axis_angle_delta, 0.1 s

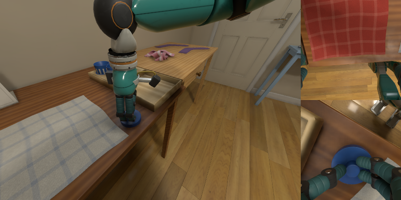R 374 -181 30, 1 1 -100, -64 76 0, 15, tips 0 -15 142, 12 16 144, -12 17 145. L 338 361 218, 0 0 -100, 0 -100 0, 126, tips 0 75 145, 12 -74 147, -12 -74 147. Base. Head -45 38. Camera 168 -61 260, 56 -56 -62, -71 -71 0

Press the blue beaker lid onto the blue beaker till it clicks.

right position: 0.0 0.0 0.0; gripper: 0.0; thumb: 0.0 0.5 -0.1; index: 0.0 -0.5 -0.1; middle: 0.0 -0.7 -0.1
left position: 0.0 0.0 0.0
